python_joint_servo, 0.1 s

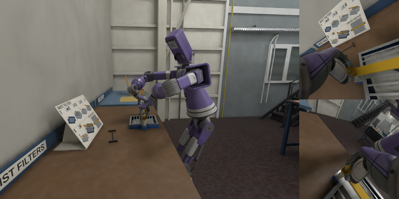R joints 107 24 -110 82 112 -101 -148, 416 -134 105, -1 0 -100, -91 -41 1, 23, tips 14 29 124, 25 67 125, 5 67 125, -10 40 63. L joints 97 46 -103 131 34 -91 109, 416 134 106, 0 0 -100, -95 -30 0, 23, tips 16 -28 124, 24 -65 125, 7 -66 125, -10 -41 63. Torso joints 486. Base. Camera 481 1252 465, -9 -98 -19, -100 10 0
right.servo_j([1.871, 0.413, -1.916, 1.433, 1.954, -1.764, -2.577])
right.gripper.move(0.023)
right.move_thumb(0.014, 0.029, 0.124)
right.move_index(0.025, 0.067, 0.125)
right.move_middle(0.005, 0.067, 0.125)
right.move_ring(-0.010, 0.040, 0.063)
left.servo_j([1.693, 0.799, -1.796, 2.289, 0.595, -1.594, 1.898])
left.gripper.move(0.023)
left.move_thumb(0.016, -0.028, 0.124)
left.move_index(0.024, -0.065, 0.125)
left.move_middle(0.007, -0.066, 0.125)
left.move_ring(-0.010, -0.041, 0.063)
torso.move(0.486)
base.move(0.000, 0.000, 0.000)

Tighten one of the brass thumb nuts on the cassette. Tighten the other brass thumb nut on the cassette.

right.servo_j([1.852, 0.494, -1.878, 1.398, 2.087, -1.664, -2.301])
right.gripper.move(0.008)
right.move_thumb(0.018, 0.055, 0.114)
right.move_index(0.022, 0.051, 0.120)
right.move_middle(0.005, 0.053, 0.119)
right.move_ring(-0.010, 0.040, 0.061)
left.servo_j([1.746, 0.958, -1.849, 2.313, 0.564, -1.220, 1.497])
left.gripper.move(0.008)
left.move_thumb(0.020, -0.068, 0.105)
left.move_index(0.021, -0.044, 0.117)
left.move_middle(0.006, -0.046, 0.115)
left.move_ring(-0.010, -0.041, 0.061)
torso.move(0.485)
